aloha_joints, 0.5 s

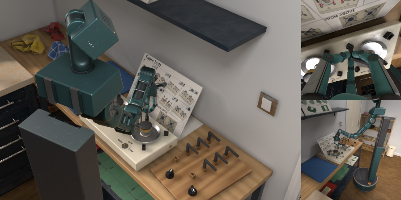R joints -10 33 81 9 -83 167, 575 101 137, -13 -3 -99, -90 -42 13, 8, tips 0 -11 151, 11 7 153, -11 6 153. Torso joints 793. Base. Camera -655 -604 1343, 68 38 -63, 49 -87 0
[-0.169, 0.572, 1.420, 0.161, -1.444, 2.910, 0.05, 0.000, -0.011, 0.151, 0.011, 0.007, 0.153, -0.011, 0.006, 0.153, 0.793, 0.000, 0.000, 0.000]

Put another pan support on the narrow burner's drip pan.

[-0.141, 0.580, 1.496, 0.175, -1.530, 2.900, 0.25, 0.000, -0.026, 0.152, 0.023, 0.013, 0.152, -0.023, 0.014, 0.153, 0.793, 0.000, 0.000, -0.001]
